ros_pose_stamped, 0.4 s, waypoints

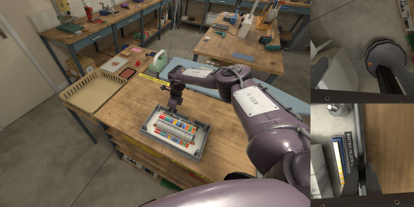R 595 -327 919, 0 1 -100, 65 -76 0, 10. L 367 431 1220, 0 0 -100, 22 -98 0, 110. Base. Head -21 49. Camera 129 -27 1597, 61 -23 -75, -35 -94 0
right_pose: {position: {x: 0.5948, y: -0.3269, z: 0.9192}, orientation: {x: -0.938, y: -0.346, z: -0.004, w: 0.003}}
right_gripper: {position: 0.0101}
left_pose: {position: {x: 0.3667, y: 0.4310, z: 1.2202}, orientation: {x: 0.994, y: 0.110, z: -0.001, w: 0.001}}
left_gripper: {position: 0.1100}
base: {forward: 0.0000, left: 0.0000, turn_left: 0.000}
head: {pan: -0.359, tilt: 0.850}

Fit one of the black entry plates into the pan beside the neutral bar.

right_pose: {position: {x: 0.5952, y: -0.3269, z: 0.8979}, orientation: {x: -0.938, y: -0.346, z: -0.004, w: 0.003}}
right_gripper: {position: 0.0000}
left_pose: {position: {x: 0.3670, y: 0.4309, z: 1.2201}, orientation: {x: 0.994, y: 0.110, z: -0.001, w: 0.001}}
base: {forward: -0.0001, left: 0.0000, turn_left: 0.000}
